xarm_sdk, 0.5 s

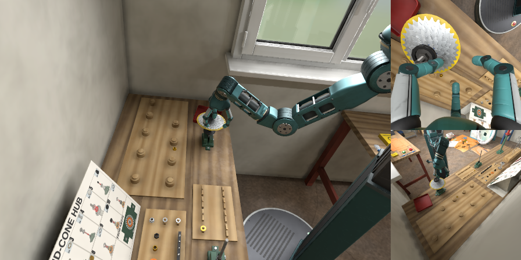R 539 148 194, 0 0 -100, -71 70 0, 68, tips 0 -37 151, 39 23 153, -39 23 152. Base. Camera 77 927 914, 44 -61 -66, -74 -66 11
arm.set_servo_cartesian([539.2, 147.9, 193.5, -179.9, -0.2, -134.7])
arm.set_gripper_position(392)
arm.move_thumb(0.0, -36.7, 150.9)
arm.move_index(39.3, 22.7, 152.7)
arm.move_middle(-39.1, 22.6, 152.1)
base.move(0.0, 0.0, 0.0)

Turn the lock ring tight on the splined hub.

arm.set_servo_cartesian([579.0, 153.2, 192.9, -179.7, 0.1, -134.4])
arm.set_gripper_position(456)
arm.move_thumb(0.0, -54.2, 153.1)
arm.move_index(38.4, 22.2, 152.0)
arm.move_middle(-39.0, 22.6, 152.2)
